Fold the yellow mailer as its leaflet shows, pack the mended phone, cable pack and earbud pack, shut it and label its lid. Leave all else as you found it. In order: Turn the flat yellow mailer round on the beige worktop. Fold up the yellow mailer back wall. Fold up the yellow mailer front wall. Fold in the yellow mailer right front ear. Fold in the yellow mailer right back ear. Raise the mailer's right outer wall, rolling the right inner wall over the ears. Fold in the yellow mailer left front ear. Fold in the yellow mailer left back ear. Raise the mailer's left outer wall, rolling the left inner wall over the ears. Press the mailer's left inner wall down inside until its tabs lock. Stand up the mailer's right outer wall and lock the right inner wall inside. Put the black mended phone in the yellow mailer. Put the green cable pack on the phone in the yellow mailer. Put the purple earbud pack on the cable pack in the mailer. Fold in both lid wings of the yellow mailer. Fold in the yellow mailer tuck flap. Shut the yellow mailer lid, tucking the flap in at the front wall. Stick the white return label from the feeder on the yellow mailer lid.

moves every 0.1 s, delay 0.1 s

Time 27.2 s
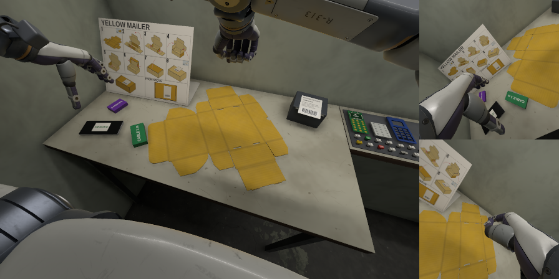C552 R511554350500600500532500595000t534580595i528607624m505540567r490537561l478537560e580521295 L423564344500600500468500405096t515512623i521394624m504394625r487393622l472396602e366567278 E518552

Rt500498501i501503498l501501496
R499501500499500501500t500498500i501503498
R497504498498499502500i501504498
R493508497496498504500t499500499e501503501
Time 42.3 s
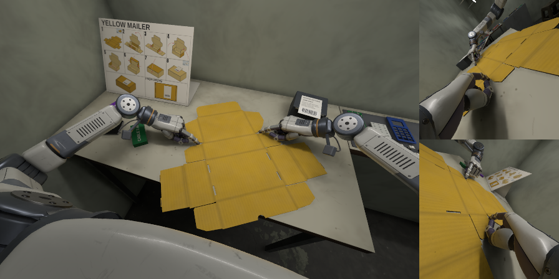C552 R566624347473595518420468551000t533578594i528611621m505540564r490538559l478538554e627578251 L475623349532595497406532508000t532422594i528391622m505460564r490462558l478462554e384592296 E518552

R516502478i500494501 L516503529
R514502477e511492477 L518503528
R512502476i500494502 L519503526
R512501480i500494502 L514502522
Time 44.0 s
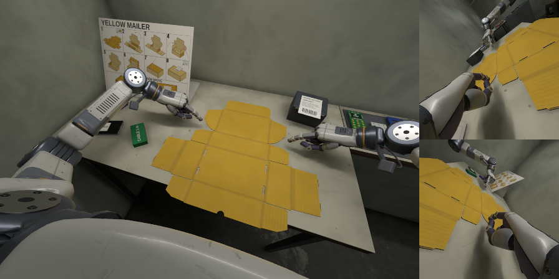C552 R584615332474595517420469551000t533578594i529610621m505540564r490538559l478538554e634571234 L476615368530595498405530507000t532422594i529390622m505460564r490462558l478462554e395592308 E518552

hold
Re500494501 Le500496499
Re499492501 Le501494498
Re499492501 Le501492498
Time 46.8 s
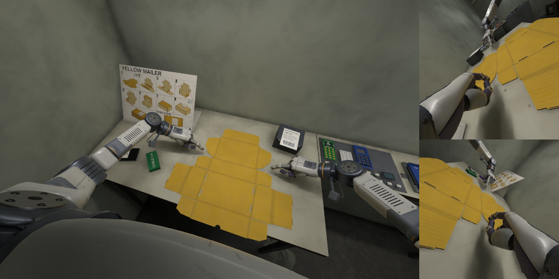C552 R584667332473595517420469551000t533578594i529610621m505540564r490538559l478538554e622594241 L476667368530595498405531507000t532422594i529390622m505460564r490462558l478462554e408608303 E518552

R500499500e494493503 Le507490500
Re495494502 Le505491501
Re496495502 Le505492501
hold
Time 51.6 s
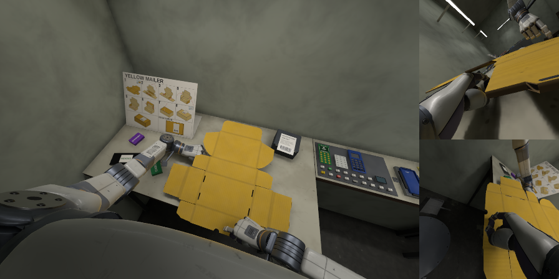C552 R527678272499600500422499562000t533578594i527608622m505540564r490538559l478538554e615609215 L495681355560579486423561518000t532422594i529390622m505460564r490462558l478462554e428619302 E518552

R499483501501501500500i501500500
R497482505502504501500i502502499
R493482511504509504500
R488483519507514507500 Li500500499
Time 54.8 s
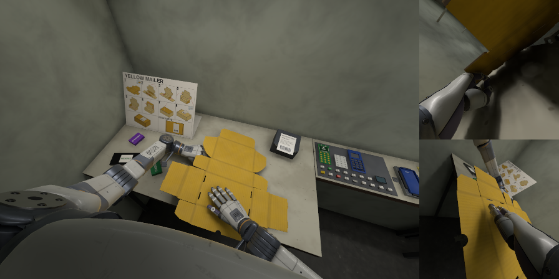C552 R513676292487597520448476582030t557604574i527644597m504654602r482645597l460623585e594624208 L494680354560579486423561518000t532422594i529390621m505460564r490462558l478462554e426619301 E518552

R500517500e498501502 L498500494i499501500
R501518500e496502501 L498500494
R500518500r500500499e494503499 L498499495
R500518500e494503499 L498500495i500502501
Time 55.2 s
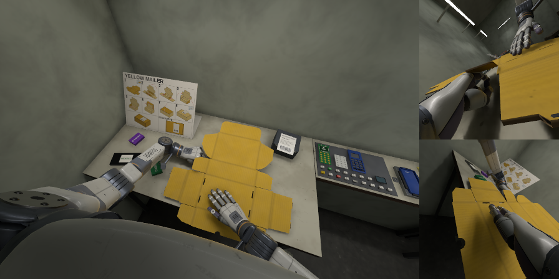C552 R513683292487597521448475582031t555604574i527644597m505655600r482647595l460623585e592625208 L493681351560579487423561517000t532422594i527392621m505460564r490462558l478462554e424620298 E518552

R500518500r500497503 L499499495
R501519499r501496506 L500499496500500500500i502499500
R501519499m499495505r501495507 Li503497499
R501518499r501493508 Li504495498
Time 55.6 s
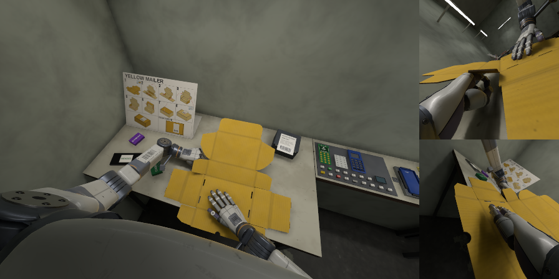C552 R513688292485596524448472581033t555604574i527644596m504658596r482650591l460624584e590626206 L492681350560579487422561516000t532422594i526396623m505460564r490462558l478462554e423621297 E518552

R501519499m500494507r501494507 Li503494498
R501519498i500498502m500494508r501494508l500498502 Li503493498
R501516497m500493509r502492510l500498502 Li503492497
Ri500496505l500499501 Li503493497
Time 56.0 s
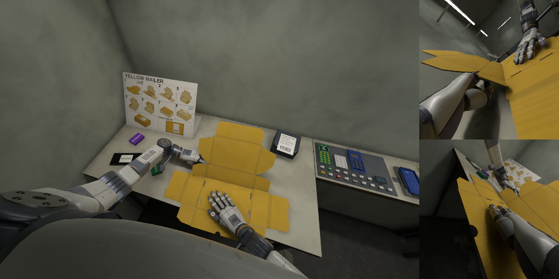C552 R513692293485596525448471581034t555604574i527647592m504658596r481648593l460623585e588627206 L493681350560579487422561516000t532422594i529392622m505460564r490462558l478462554e423621297 E518552

Ri500496505m500492510r502491510l500499501 Li502494497
Rm501491510r502491510l500499502
Ri500495506m501490511
Ri500494507m501489512r502490511l500500501 Li500497499
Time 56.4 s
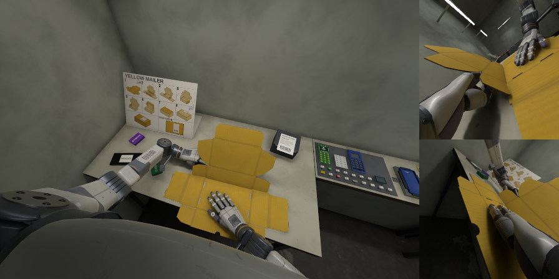C552 R513692293484595525448470580033t555604574i527646593m504657597r482647594l460622585e588627206 L493681350560579487422561516000t532422594i530388621m505460564r490462558l478462554e423621297 E518552

R501510497494500497500m501488514r502490511 L500495498500502500500i500498499
Ri499494507m500487514r502489511l501499502 L500489495500506500500
Ri499494507m501489513l500502498 L501485492500511500500i500498499
Ri499494507m501487514r503490510 L503486490501514502500i500498499
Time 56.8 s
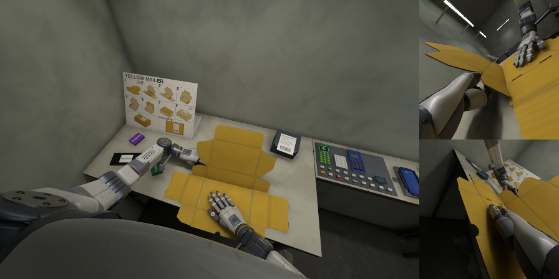C552 R512692293484595526449469580031t555604574i527645595m504656599r482646596l460622587e588627206 L493678348559579484424561521000t532422594i529388621m505460564r490462558l478462554e422620298 E518552

R502511496r503490510 L505489487502513504500i500499500
Ri499494507m501489512 L505490483502510506500i501500500
Rr503490510 L504492480503506509500i501500500
L502493479505502511500
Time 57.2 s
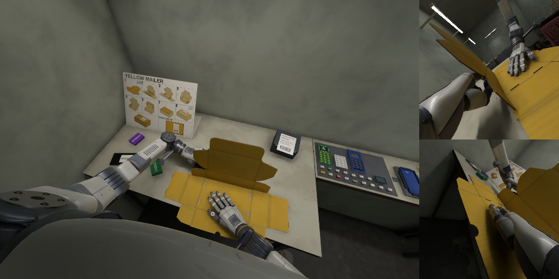C552 R512692293483595526449469580031t555604574i527644596m504655600r482645597l460623585e588627206 L494674343552582477425557533000t532422594i528389621m505460564r490462558l478462554e420619299 E518552

Rm501489511 L501495479506499513500i502499499
L499495480506498515500i503499499
Ri500495506m501489511 L499497481507497516500
Ri500495505m501487512 L499500480507495517500e476490494
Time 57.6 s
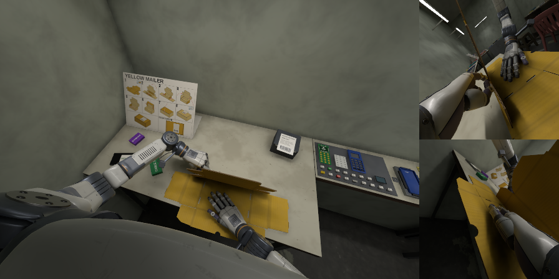C552 R512691293483595526449469580031t555604574i527644597m504655600r482645597l460623585e588627206 L494671335534593485415537537000t532422595i526391621m505460564r490462558l478462554e408616294 E518552

Ri499494506m501486513 L499503480506494515500i505499500e480490495
Ri499493507m501486513 L498504483505493513500i505500500e484492495
Ri499494505 L498505487503494510500i504500500
Rm501486513
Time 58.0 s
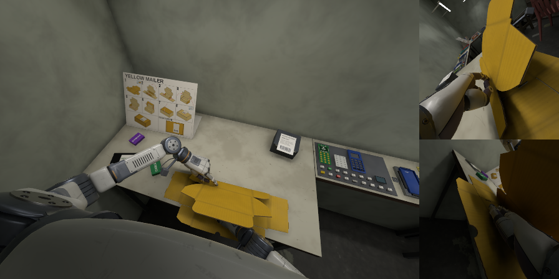C552 R512691294483595526449469580030t555604574i527643597m504654601r483644598l460623585e588627206 L492671329516599495406517530000t532422595i528389621m505460564r490462558l478462554e401613292 E518552

L499506495i505501500
Ri499493506m501486513r502492509 L500506496501501502500i506501501
Ri499494506 L500507501499503498500i506502501
Rm501485514r502492508 L500507512495507489500i507502501
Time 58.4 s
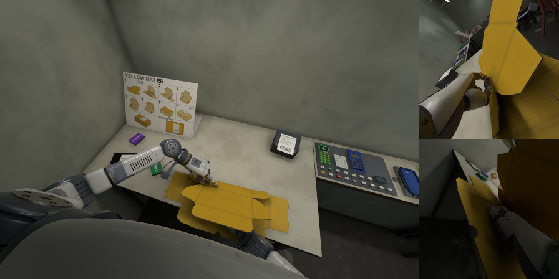C552 R512691293484595527449469580029t555604574i527642597m504653601r483644599l460623585e588627206 L492671328515599496405516528000t532422595i527388621m505460564r490462558l478462554e401613291 E518552

Ri499495506r502493508 L501507522493510482500
L501505529492510478500i505504501
Rr502491508 L498504530493508479500
Rr502492507 L493504530494504483500i502504501
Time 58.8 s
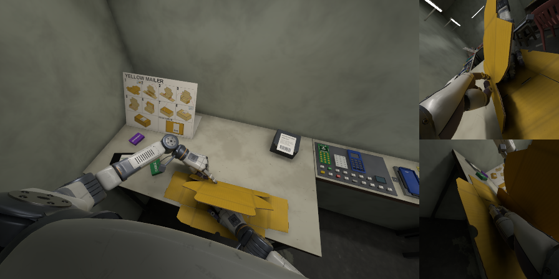C552 R512691294484595527449469580029t555604574i527643597m504653601r483644599l460623585e588627206 L493673335535592484415539535000t532422595i533389621m505460564r490462558l478462554e409616294 E518552

Rr502493506 L488506529495501488500
Ri499496505r502494505 L484508527496497491500i499501500
Rr502494505 L479509525498492494500i497500500
Ri500497504r502494504 L473510522499487497500i499499500
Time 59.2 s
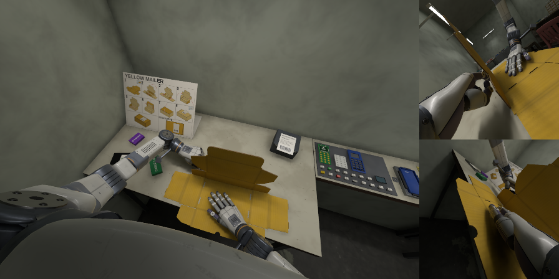C552 R512691294484595527449468580029t555604574i527642598m504653602r483643600l460623585e588627206 L490674346553581476426558533000t532422595i534392622m505460564r490462558l478462554e420617302 E518552

L465508519500483500500i496498500
Rr502494504 L455504515500479502500
R502512496i499495505m500486514r501494504 L449500510500479503500
R502510496r501493506 L450498503501482504500e458493471
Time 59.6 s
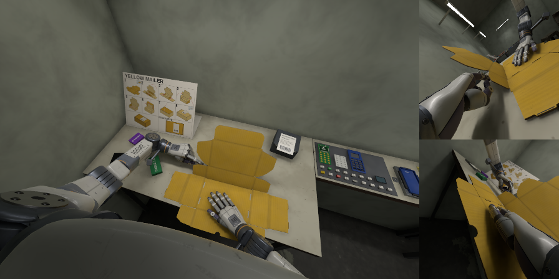C552 R512691293483595526449469580030t555604574i527643598m505653601r483644598l460623585e588627206 L473677355558581491420559512000t532422595i529390622m505460564r490462558l478462554e410617295 E518552

R503506497493499496500r501494505 L457497495501490506500
R503501498i500497503 L466496485501500509500
R503496498m501487513 L473495477501507510500
R503491498495499497500m502487512r501498503 L477494471501512511500
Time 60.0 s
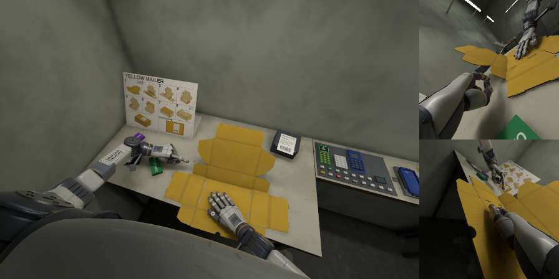C552 R513690293484596525448470580028t555604574i526641599m504652604r483641600l460623585e590626207 L458676353552585498415552504000t532422595i529390622m505460564r490462558l478462554e399613288 E518552

R502491499496498498500i500501499m501490509r500499502 L483495473500512509500
R501495500i501503497m501493506r499503499 L491497484
R501499500r499503497
Ri500502498m500498501r499504497 L500501501500501500500
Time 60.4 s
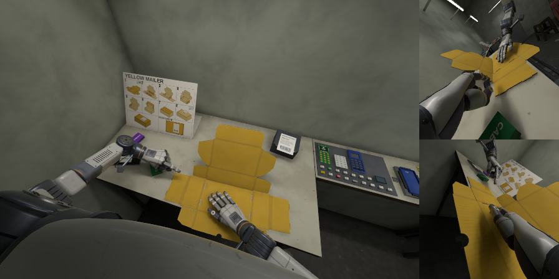C552 R513687293485597521446474580025t555604574i527642599m505644611r483640602l460623585e593625210 L450674343541591493411542516000t532422595i529390622m505460564r490462558l478462554e390607284 E518552

Ri500501499m500499500r499504496
Rm499501499 L501501500500500500500
Rm499500500
Rm499500500
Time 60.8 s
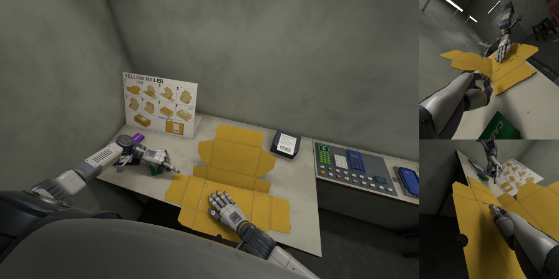C552 R513687292486597521446475580026t555604574i527644597m505645610r482644598l460623585e593625210 L450674343541591492411542517000t532422595i529390622m505460564r490462558l478462554e390607284 E518552

R500496500m499502498e501496502 L500496500e499494501
R500488500m499503497e500488502 L500488500e499486501
R500479501m500506494e500480501 L500479501e499479501
R500475500m500506494e500477501 L500474500e499476500
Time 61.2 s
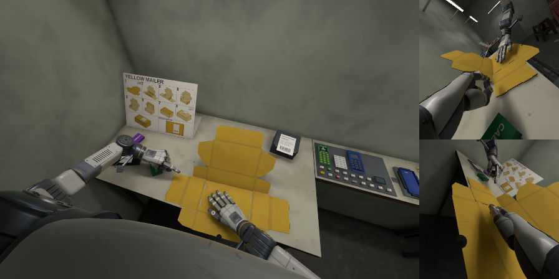C552 R513686292486597520446475580027t555604574i527644597m504648607r482645597l460623585e594623210 L450674343541591492411542516000t532422595i529390622m505460564r490462558l478462554e389605284 E518552

R500475500e500477501 L500474500e499476500
R500478500e499478500 L499479500e500478500
R500485500e498482500 L500486500e502483501
hold
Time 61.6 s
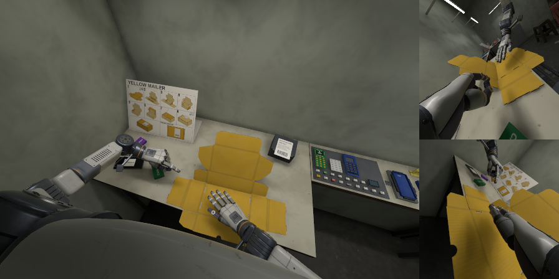C552 R513686293486597520446475580030t555604574i527644597m504653602r482645597l460623585e593624211 L450673343541591493411542516000t532422595i529390622m505460564r490462558l478462554e389606284 E518552

hold
hold
hold
R500500500
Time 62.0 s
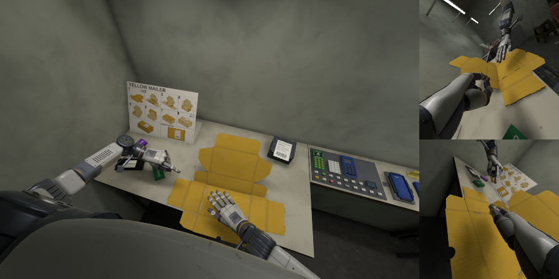C552 R513687292486597520446475580030t555604574i527644597m504653602r482645597l460623585e593625210 L450674343541591493411542516000t532422595i529390622m505460564r490462558l478462554e390607284 E518552

hold
Rt501499502i500497503m500495504r500499501
Rt499493509i502491509m500458524r501485512l500496504
Rt494486515i502479518m501406511r504432522l504463520
Rt485480517i502472520m501395465r507398490l514424505
Rt478483512m501430443r507413448l517421470
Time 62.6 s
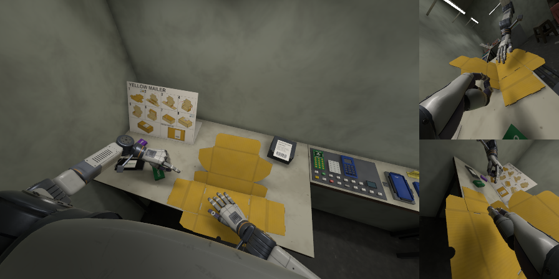C552 R513687292486597520446475580000t552594586i529630610m505585625r485603619l463603601e593625210 L450674343541591493411542516000t532422595i529390622m505460564r490462558l478462554e390607284 E518552

Rt484488505i500487507m500478450r504458441l509450452
Rt491495501i500494503l505487463
Rt499497499i500497501m500501493l504500488
Rt500497501r500500497l501501495 L501500500500500501500
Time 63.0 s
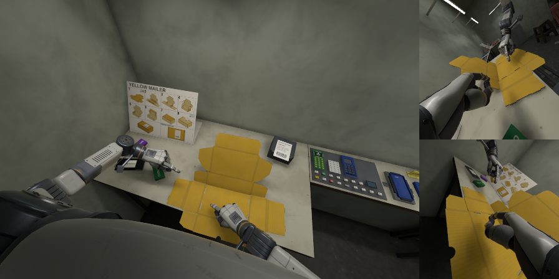C552 R513687292486597520446475580000t533580594i529611621m505540566r490537560l477536558e593625210 L450674343541591493411542516000t532422595i529390622m505460564r490462558l478462554e390607284 E518552

R509494494500503500500 L516501492501500508500
R520487487500507500500t500498501 L536503482503500518500
R527483481500510500500l500501499 L550503474504500524500
R528483480501510500500 L555502473504500525500
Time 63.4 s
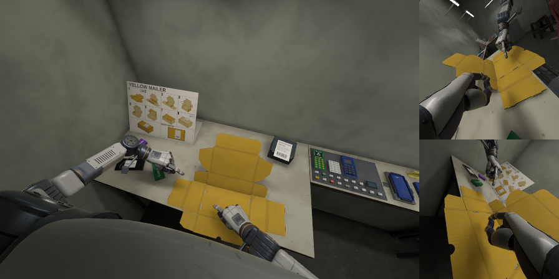C552 R519683289487597521451475583000t533578595i529610621m505540564r490537558l478537555e596622201 L459675338526596495405526517000t532422595i529390622m505460564r490462558l478462554e388604283 E518552

R528483480501510500500 L556502474504500524500
R527483482500510500500 L556503475504500524500
R527483483500510500500 L557504475505499525500
R526484483501510500500 L557504475505499525500
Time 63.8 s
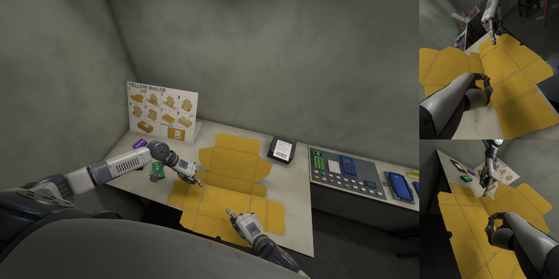C552 R530676281490597523463475590000t533578595i529610621m505540564r490537558l478538555e598615187 L480676328491600500402491519000t532422595i529390622m505460564r490462558l478462554e398610292 E518552

R519491478504510500500 L551503479505499522500
R509500473508509502500 L541502483504499517500
R499508473511507502500e449487444 L524501490502499511500
R491513477511505502500 L508501495
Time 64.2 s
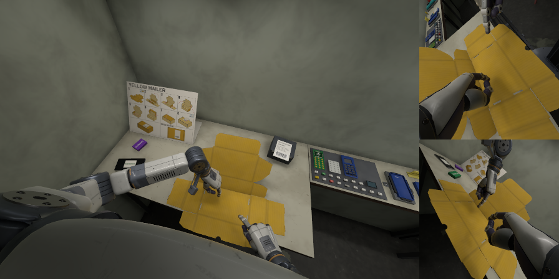C552 R536673272491594532476467591000t533578595i529610621m505540564r490537558l478538555e586608167 L498677319464593506408463516000t532422595i529390622m505460564r490462558l478462554e418619297 E518552

R487516480511503502500 L500501499
R487518480510502502500 L499501500500500500500
R487520477510502502500e391486483 L500501500
R485523476511503502500e409490501 L501504500
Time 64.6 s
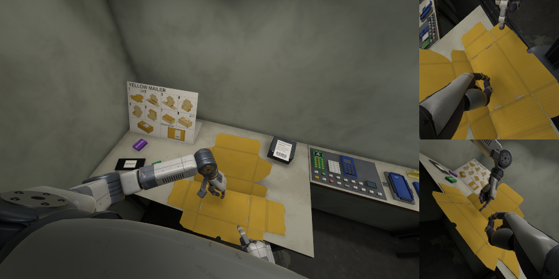C552 R532680264490588546481453586000t533578595i529610621m505540564r490537558l478538555e546604154 L500678319462592506409461515000t532422595i529390622m505460564r490462558l478462554e420619297 E518552

R485524477513504503500e437496511 L501507500
R487521483510504502500e467502511 L500510500
R491517489506503501500e489505508 L500512500
R493515492504502501500e498507507 L500513500
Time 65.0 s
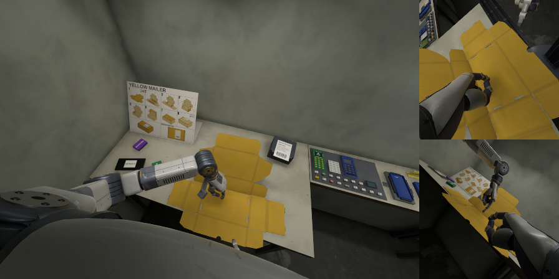C552 R526688256491580559487441579000t533578595i529610621m505540564r490537558l478538555e529603157 L500681319461592506409461515000t532422595i529390622m505460564r490462558l478462554e420620296 E518552

R493516492504502501500e501508507 L501512500
R492519493504502500500e502511509 L500512500
R491524495503502500500e503516513 L500511500
R491533502503503501500e508525523
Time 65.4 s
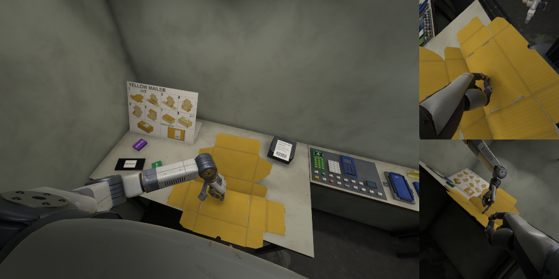C552 R523696253492577564490436576000t533578595i529610621m505540564r490537558l478538555e529608162 L500685319462592506409462516000t532422595i529391622m505460564r490462558l478462554e421621296 E518552

R493539509503503501500e513531530 L498507500
R499529516502502500500e514526526 L498507501i500497499
R503513519e508514515 Li500497498
R504499519499500500500e504504504
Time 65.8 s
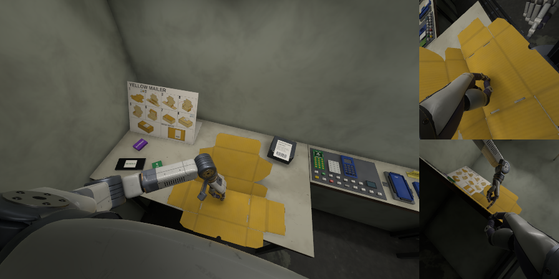C552 R521708257494574567493433574000t533578595i529610621m505540564r490537558l478538555e534618172 L500685319464593506408464516000t532422595i529393622m505460564r490462558l478462554e420621296 E518552

R503491516498500500500 Li499495498
R503483510496500500500 Li499497499
R502477507495500500500
R502474506493500499500 Li499497499
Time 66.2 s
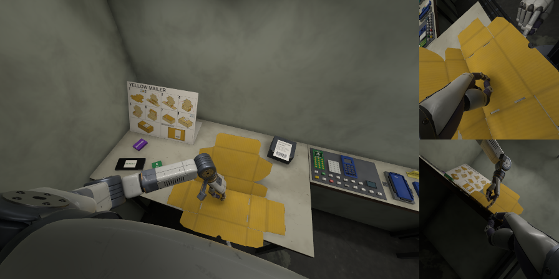C552 R522704262494577564493436576000t533578595i529607622m505540564r490537558l478538555e534615168 L500686319464593506408464516000t532422595i529392621m505460564r490462558l478462554e421621296 E518552

R502472507491501499500i500505498
R502470510488501499500i500506498
R503471512486500499500 Li500497499
R504473516485500499500i500507497 Li500497499
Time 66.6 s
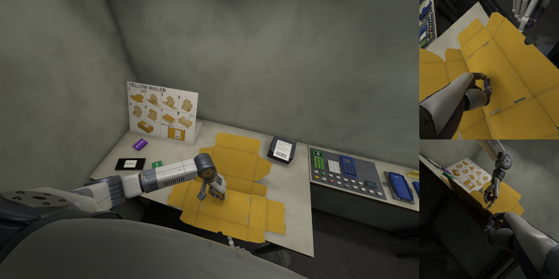C552 R523693264496585552492448585000t533578595i528606623m505540564r490537558l478538555e536608160 L500685319464593506408464516000t532422595i528392621m505460564r490462558l478462554e420621296 E518552

R505476519485500499500
R506479522486500499500i501507497 Li500497500
R506483523486500499500i501509497
R506487525486501499500i501511496e522521520 Li502497500
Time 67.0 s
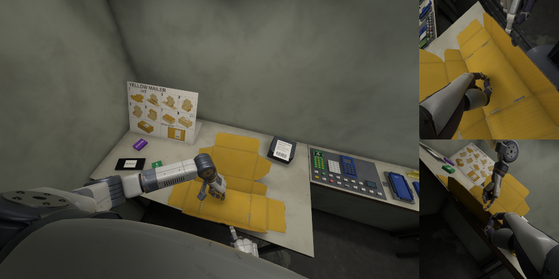C552 R525685270497594533491467594000t533578595i528605623m505540564r490537558l478538555e544611161 L500685319464593506408464516000t532422595i527391621m505460564r490462558l478462554e420621296 E518552

R506492526486501498500e521525526 Li502495499
R506497526487500498500i501511496e521526531 Li503495498
R506502525489500499500i501511495e520525533 Li503497499
R506506522493500500500e516520529 Li503499499
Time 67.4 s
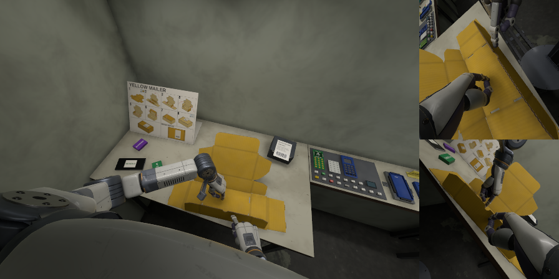C552 R528682279499599514491486599000t533578595i529610622m505540564r490537558l478538555e553621172 L500685320464593506408464515000t532422595i527390622m505460564r490462558l478462554e421621296 E518552

R506510519495500500500i500508496e514515525 Li503498498
R505512515i500505498e509511520 Li503498498
R504512512498500499500i499505498e504508515 Li503494497
R503511508i499505498e500506510 Li504495498
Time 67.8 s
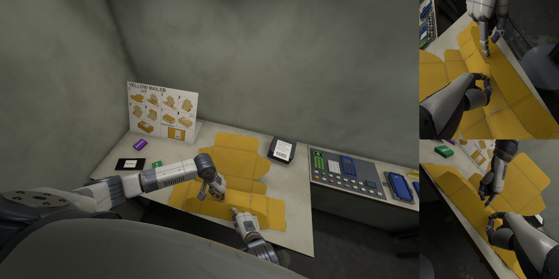C552 R529684285499600509490491599000t533578595i530613620m505540564r490537558l478538555e557625180 L500686320464593506408464515000t532422595i527390621m505460564r490462558l478462554e420621296 E518552

R502509505497501499500i500503499e499504507
Re498503506 Li505497499
R501506502497499499500i500501499 Li505498499
R502499493499493500500i500501499
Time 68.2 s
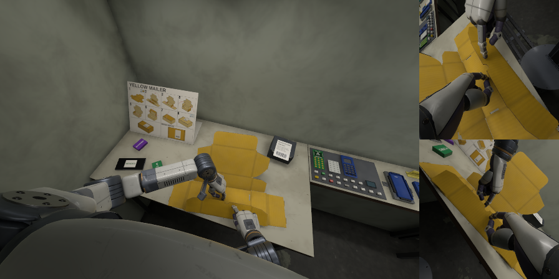C552 R529685286499599510491490599000t533578595i529614620m505540564r490537558l478538555e558625180 L500686320464593506408464514000t532422595i528388621m505460564r490462558l478462554e421621296 E518552

R502492483500488500500i501500500 Li505499499
R502491475502486500500i501500500
R500493471502487500500i501499500 Li504500500
R499494470501489500500i500498501
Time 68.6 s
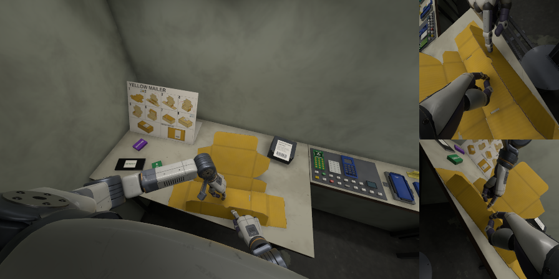C552 R529681277497599513475487596000t533578595i529614619m505540564r490537558l478538555e571619173 L500685319464593506408464515000t532422595i529389621m505460564r490462558l478462554e420621295 E518552

R499491472500492500500 Li503500500
R501483474500495501500i500497502
R503478478 Li503500500
R503485488i500498501
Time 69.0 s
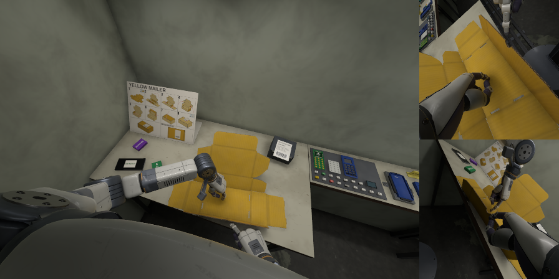C552 R529676266495599513466486593000t533578595i529612621m505540564r490537558l478538555e579611166 L501686320464593506408464515000t532422595i529389621m505460564r490462558l478462554e420621295 E518552

R501495496
Li503501500
hold
hold
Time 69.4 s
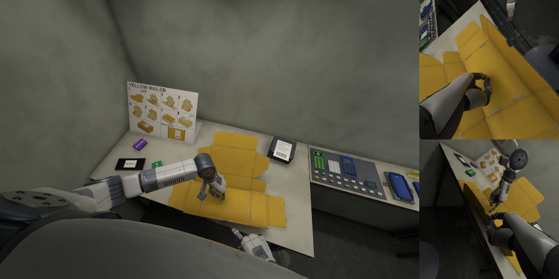C552 R530673264495599513466486593000t533578595i529610621m505540564r490537558l478538555e579610165 L500685320464593506408464515000t532422595i529389621m505460564r490462558l478462554e420621295 E518552

Li502501501
R504500501500498500500 Li502502501
R518502502502488501500
R533503503503477503500
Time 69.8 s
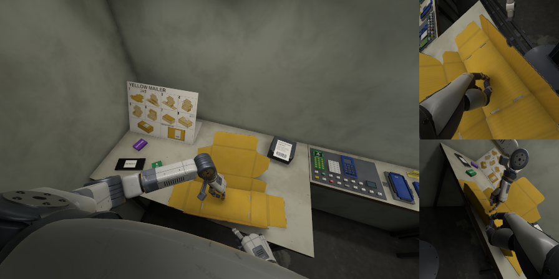C552 R531673264494599513463486592000t533578595i529610621m505540564r490537558l478538555e580610166 L501685320464593506408464515000t532422595i529389621m505460564r490462558l478462554e421621296 E518552

R542504505503473503500 Li503503501
R542504505502475503500
R530503504501482503500 Li503503501
R518501503501489502500
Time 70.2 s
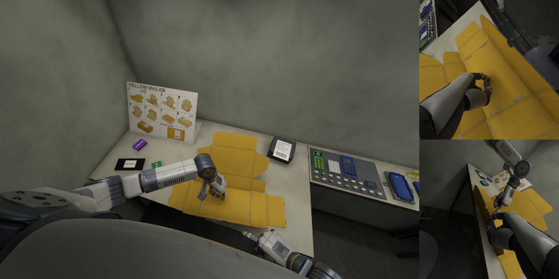C552 R545675265486598514435480573000t533578595i529610621m505540564r490537558l478538555e614598185 L500685319464593506408464515000t532422595i529391622m505460564r490462558l478462554e419621295 E518552

R509501502500493501500
R507501501500493501500 Li502501501
R507501502501493501500
R509501502501494501500 Li502503501
